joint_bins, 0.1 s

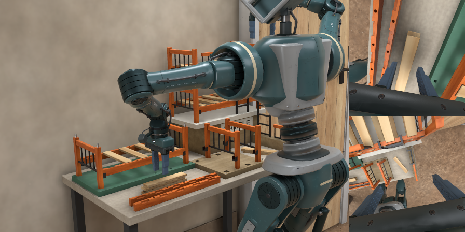R joints 143 52 -109 94 -56 112 -137, 389 -288 1281, -1 0 -100, 0 -100 0, 110. L joints 87 82 -120 128 -112 65 142, 295 334 856, 0 0 -100, 100 1 0, 44. Torso joints 434. Base. Camera -958 1200 1406, 78 -58 -23, -60 -80 -4

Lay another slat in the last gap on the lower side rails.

128 128 128 128 128 128 128 255 123 125 127 124 124 123 130 101 128 128 128 128
